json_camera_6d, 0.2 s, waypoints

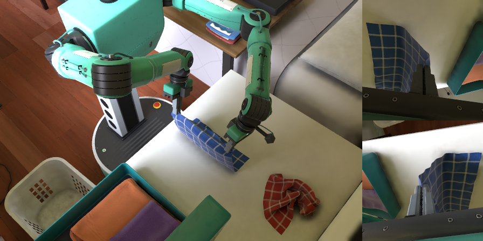R -17 -37 1408, -6 84 53, 66 -36 66, 2. L 166 96 1299, -32 65 69, -67 36 -65, 2. Base. Camera 2059, -7 -57 -82
{"right": {"position": [-0.017, -0.037, 1.408], "rotation": [-0.747, -0.395, 0.535, 0.662, -0.363, 0.656], "gripper": 0.002}, "left": {"position": [0.166, 0.096, 1.299], "rotation": [0.673, 0.668, -0.318, -0.668, 0.363, -0.650], "gripper": 0.002}, "base": [0.000, 0.000, 0.000]}

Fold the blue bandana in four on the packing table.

{"right": {"position": [-0.026, -0.023, 1.411], "rotation": [-0.748, -0.397, 0.532, 0.660, -0.361, 0.658], "gripper": 0.000}, "left": {"position": [0.157, 0.111, 1.302], "rotation": [0.674, 0.666, -0.320, -0.667, 0.363, -0.650], "gripper": 0.000}, "base": [0.000, 0.000, 0.000]}
